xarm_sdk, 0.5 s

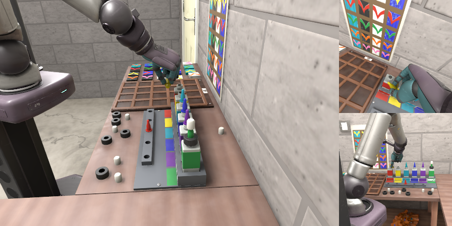R 554 114 126, -11 30 -95, 94 35 0, 1, tips 15 36 124, 16 58 126, 7 45 65, -10 42 57, -22 41 52. Base. Camera 797 -510 370, -32 82 -47, 94 34 -4
arm.set_servo_cartesian([553.6, 113.7, 126.2, 179.8, -18.9, 110.8])
arm.set_gripper_position(7)
arm.move_thumb(14.9, 35.6, 124.3)
arm.move_index(15.7, 58.1, 126.0)
arm.move_middle(6.7, 44.6, 64.6)
arm.move_ring(-9.8, 42.0, 57.0)
arm.move_little(-21.8, 41.5, 51.8)
base.move(0.0, 0.0, 0.0)

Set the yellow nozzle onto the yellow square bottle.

arm.set_servo_cartesian([566.1, 106.5, 132.0, 179.9, -33.7, 91.4])
arm.set_gripper_position(4)
arm.move_thumb(15.8, 42.8, 122.3)
arm.move_index(16.9, 50.2, 123.7)
arm.move_middle(6.6, 44.6, 64.8)
arm.move_ring(-9.9, 42.2, 57.0)
arm.move_little(-21.1, 40.6, 51.8)
